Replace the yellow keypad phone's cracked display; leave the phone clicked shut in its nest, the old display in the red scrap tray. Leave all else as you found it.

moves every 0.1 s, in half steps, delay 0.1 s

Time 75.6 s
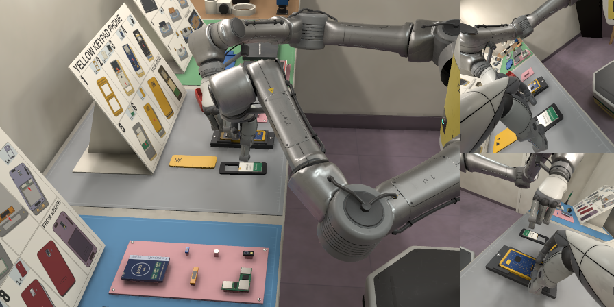C533 R496683556529596494485499401008t517534623i518567624m507549568r489547560e551649637 L504678524502600500490500401028t515480622i517418624m507453580r489456571e547657434

R502498502t500503499i501497499 L502546510500494500500
R502496502t500499500i500501500 L502542508
R502494502 L504532506500498500500
R502488502t500498500i500502500 L502518502
R504478500t500497500i500503500m500499504r500499503 L502508500
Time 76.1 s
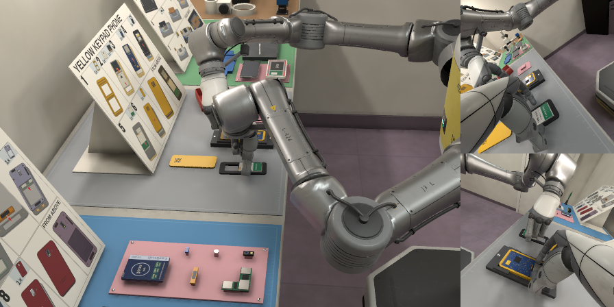C533 R496682557529596495485499401009t517533623i518568624m507549568r489547560e551649637 L504688525502600500493500400028t515480622i517418624m507453580r489456571e548663433

R504468502500500502500t499496499i499505499m500498507r500499506 Lt500497500i500503500
R504452512500500506500m500498508r500499506 Lt501494500i500505500
R506444528502500510500m500500506r500499506
R511456560502498514500m500500505r500498505e521474546 Lt500500499i501505500
R513472586502498514500 Lt500496499i501505499m500500499
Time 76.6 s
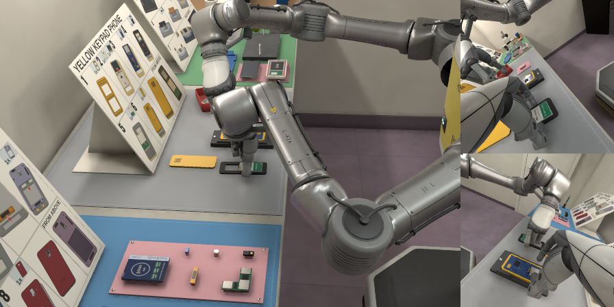C533 R497671563522598496486499401015t516529622i518573623m507547578r489544569e553642643 L504688525502600500493500400023t515477622i517422624m507453580r489456571e548663433

R512486600504498514500r500499502 Lt500495499i501505498m500500498r500500498
R512492600504498514500 Lt501493499m500500497r500500497
R512494598504498514500 L502494500m500500497r500500497
R513492594504500514500m500500501e545498561 L502486502t501493499i501505499m500500497r500500498
R511494588504500514500e541496553 L502468500t501493498i501507498r500499498
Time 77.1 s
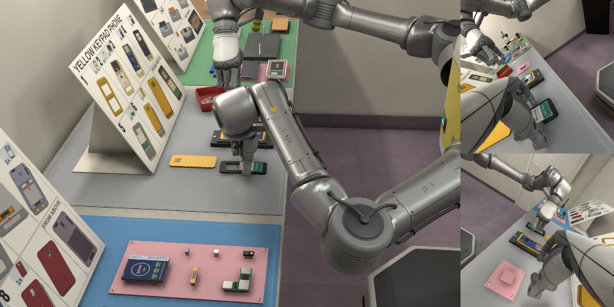C533 R499669590508600499487500401015t516529622i518573623m507547580r489543571e565642662 L504687525502600500493500400023t515477622i517422623m507453576r489456568e548662433

R511494574502498512500e533498541 L504454500t501492498i501508498m500499498r500499498
R509496556502498508500 L502450500
R505496540502500504500 L500458500t501491498i501510497m500499498r500500498
R504498520 L500476500t501490498i501511497m500500498r500500498
L502492500t501489498i501512497m500500498
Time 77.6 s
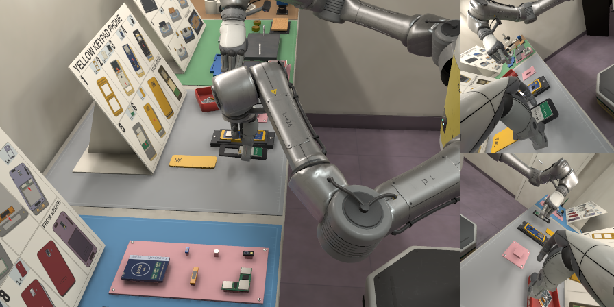C533 R500668604500600500487500401015t516529622i518573623m507547580r489543571e572642671 L504677525502600500493500400023t515477622i517422624m507452573r489455565e546657434

Lt501488497i502513496m500500498r500499498
Lt501487497m500500498
Lt501486497i502514495m500500498
Lt501485497i502515495r500500499
R500498498 Lt501484496i502516494m500500499
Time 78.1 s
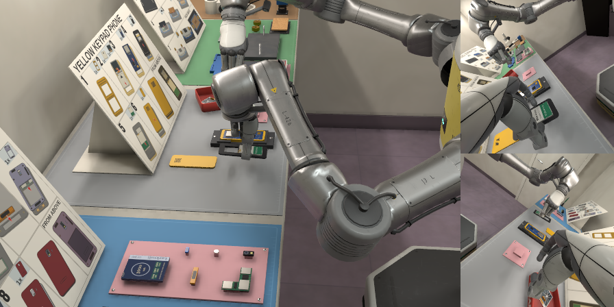C533 R500668604501600500487500401015t516529622i518573623m507547580r489543571e572641670 L505677525502600500493500400023t515477623i517422624m507452570r489454563e546657434

Lt502483496m500499498r500500498
Lt502483495i503517494r500499498
Lt502483495
Lt502483495
Lt502483496
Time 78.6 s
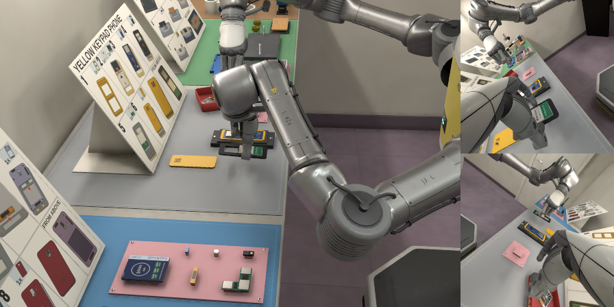C533 R500668604501600500487500401015t516529622i518573623m507547580r489543571e572641670 L505677525502600500493500400024t515477623i517422624m507451568r489453560e546657434

L502498514t501483496m500500499
L501496536500502498500t501483496
L501496560500502494500t501483495
L501494580500502494500t502483495
L503494584500502494500t502483495
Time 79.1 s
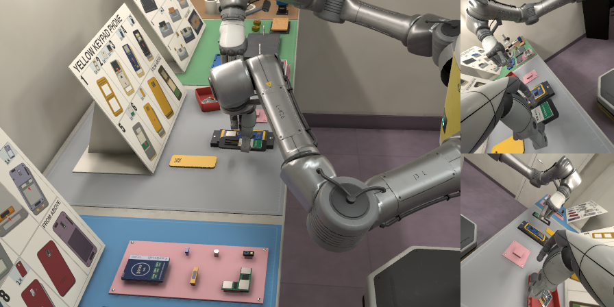C533 R500668604501600500487500401015t516529622i518573623m507547580r489543571e572641670 L504677538506600500491500400024t515477623i517422624m507451567r489453560e540657444

L505496582500502494500t502483495
L503500570502502496500t502483495
L503508556t502483495
L501514536502500500500t502483495
L502518516
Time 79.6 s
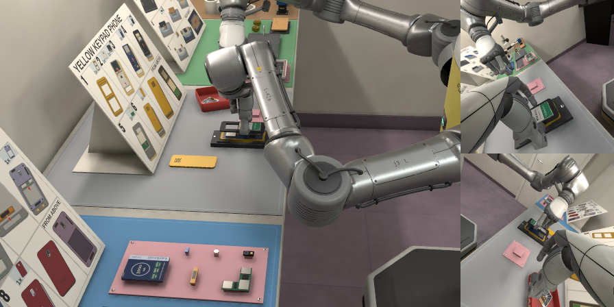C533 R500668604501600500487500401015t516529622i518573623m507547580r489543571e572641670 L505678555510600500490501401024t515477623i517422624m507451567r489453560e535658459

L502516502
hold
hold
hold
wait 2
L502498498
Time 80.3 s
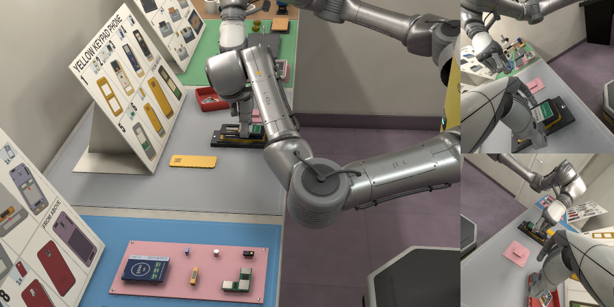C533 R500668604501600500487500401015t516529622i518573623m507547580r489543571e572641670 L505680555510600500490501400024t515477623i517422624m507451567r489453560e535659459

L502498496
hold
hold
L502504500500498498500
L500508500
L500510500e500498500
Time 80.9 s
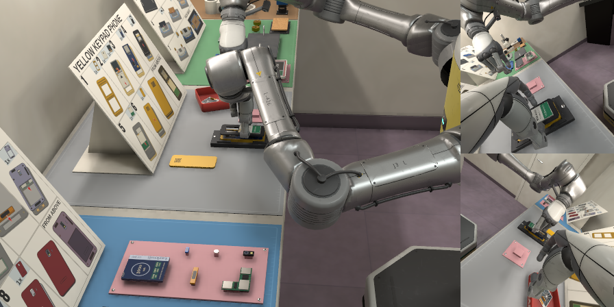C533 R500668604501600500487500401015t516529622i518573623m507547580r489543571e572641670 L505681555511599500491501400024t515477623i517422624m507451567r489453560e535660458

L502510500e500500500
L502506498
L502506498
L502508498498500500500
L502510498
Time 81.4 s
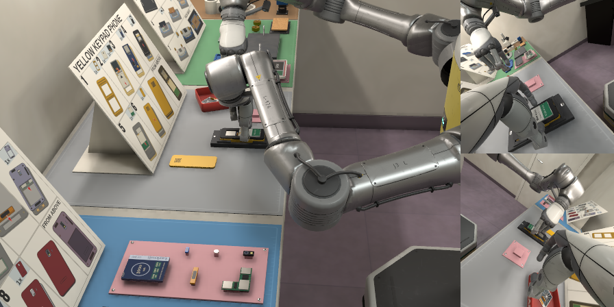C533 R500668604501600500487500401015t516529622i518573623m507547580r489543571e572641670 L505683555510599500491501400024t515477622i517422624m507451567r489453560e535660458

L502512498
L502514498
L502518498
L502518498
L502518498
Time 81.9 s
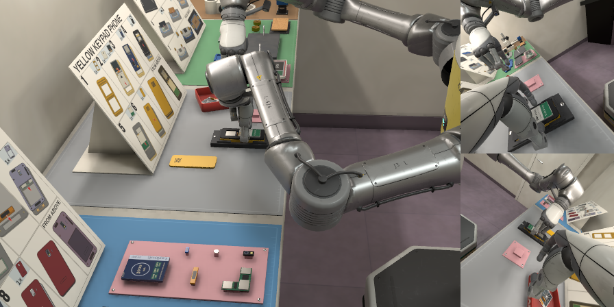C533 R500668604501600500487500401015t516529622i518573623m507547580r489543571e572641670 L505684555510599500491501400024t515477622i518422623m507451567r489453560e535660458

Lt501483496
Lt501483496
Lt501483497
Lt501482497
L502512498t501482497
L502506498t501482497
L502500498t501482496
L502496498t501487497i502513496
L502496498t500496499i500505499
Lt500501500i500500499
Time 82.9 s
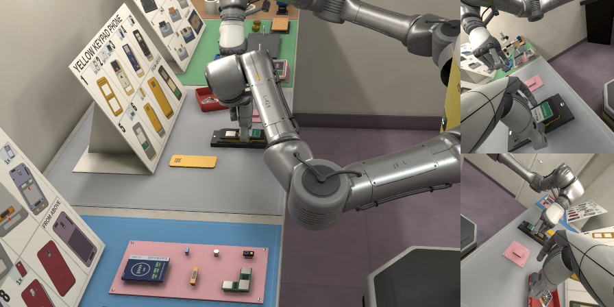C533 R500668604501600500487500401015t516529622i518573623m507547580r489543571e572641670 L505683555511599499491500400024t515477622i518422624m507451567r489453560e535660458

Li500499500
Lt500502500
Lt500502500i500498500m500500501r500500501
Lt499502500i499497500m500501506r500502505
Lr500503507
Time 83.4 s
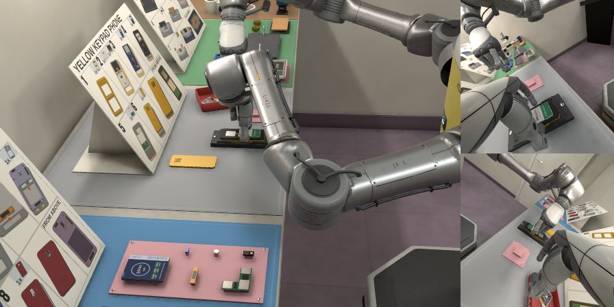C533 R500668604501600500487500401015t516529622i518573623m507547580r489543571e572641670 L505683555511599499491500400027t515479622i517420623m507452569r489454562e535660458

Lm500500506r500502507
L502494498m499500506r500501505
L502486498m499501506r500500503
L496466496500500502500m500501504r500500502
L486452488
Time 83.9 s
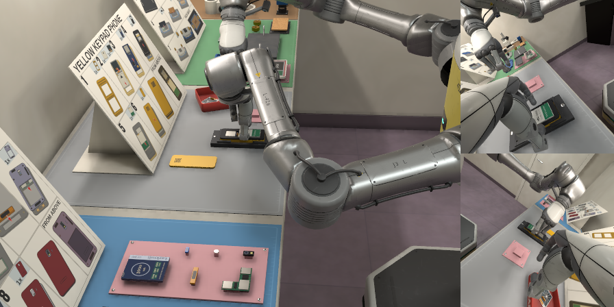C533 R500668604501600500487500401015t516529622i518573623m507547580r489543571e572641670 L504680555510599499491500400028t515480622i517419623m506453579r489456570e535658459

L456460469502502504500m500500501
L429478451502504506500
L417492441500502506500
L417496441500502508500
L423496445500502508500
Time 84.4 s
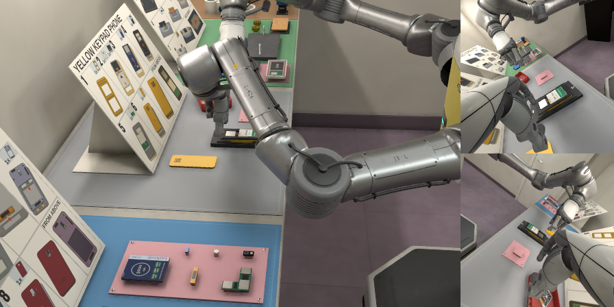C533 R500668604501600500487500401015t516529622i518573623m507547580r489543571e572641670 L486674542506600501489501401028t515480622i517419623m506453580r489456571e534653459

L433498451498502506500
L451506463498502506500
L466512475
L484508488
L496502496
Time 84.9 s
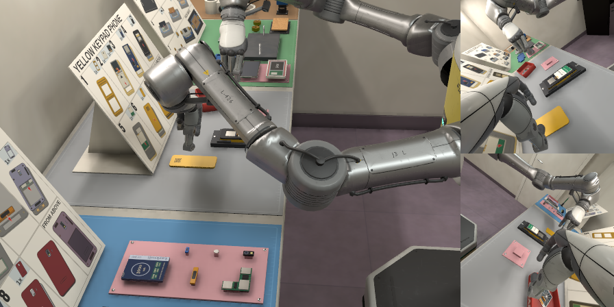C533 R500668604501600500487500401015t516529622i518573623m507547580r489543571e572641670 L473676534503600500488500401028t515480622i517419623m506453580r489456571e533652462

hold
hold
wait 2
L502518500500500502500
L502538500
L502548500e500524500
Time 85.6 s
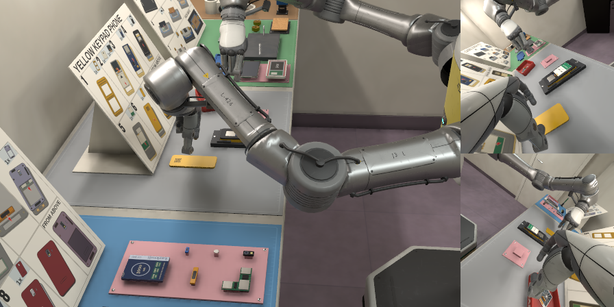C533 R500668604501600500487500401015t516529622i518573623m507547580r489543571e572641670 L473680534501600500488500401028t515480622i517419623m506453580r489456571e534654461

L500544500e502522500
L502534500e500516502
L502522500e500514504
hold
L504502500
